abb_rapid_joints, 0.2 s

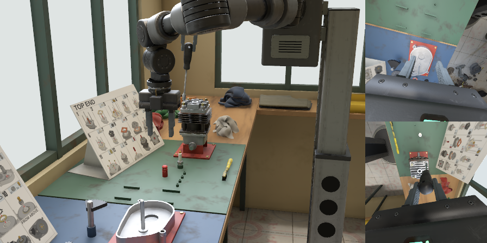R joints 127 2 -110 115 -63 22 -83, 431 -33 1248, 11 -5 -99, 96 25 9, 32. L joints 96 71 -111 120 -76 -5 -130, 387 454 1062, 0 -1 -100, -100 -4 0, 52. Torso joints 917. Base. Camera 6 1567 1435, 26 -92 -28, -96 -27 -1
T_ROB_R: MoveAbsJ [127.1,1.7,-109.9,114.6,-63.0,21.8,-82.6], vmax, fine, tool0;
T_ROB_R: g_MoveTo 32.4;
T_ROB_L: MoveAbsJ [96.1,71.1,-110.7,119.5,-75.6,-5.5,-130.1], vmax, fine, tool0;
T_ROB_L: g_MoveTo 51.7;
Set_torso [916.5];
Set_base [0.0,0.0,0.0];

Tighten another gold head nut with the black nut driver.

T_ROB_R: MoveAbsJ [126.6,1.5,-110.1,114.9,-62.9,21.1,-82.2], vmax, fine, tool0;
T_ROB_R: g_MoveTo 0.4;
T_ROB_L: MoveAbsJ [96.1,71.1,-110.7,119.6,-75.6,-5.5,-130.1], vmax, fine, tool0;
